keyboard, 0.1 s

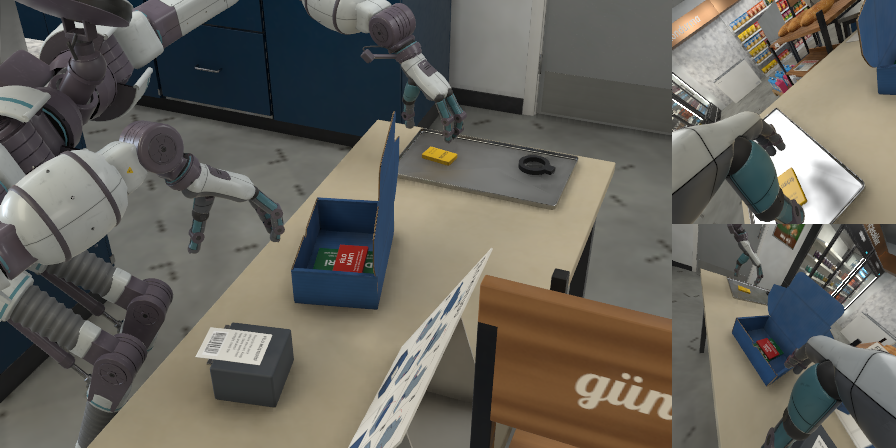R -224 900 1270, 0 100 0, 95 0 31, 119, tips 21 -14 152, 30 130 153, 6 130 155. L 176 986 1803, 2 100 0, -78 2 63, 91, tips 21 -2 153, 29 -113 155, 6 -114 154. Base. Camera 1084, -3 57 82, 100 4 0

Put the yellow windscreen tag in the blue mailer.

L> d3 f2 w3 x1
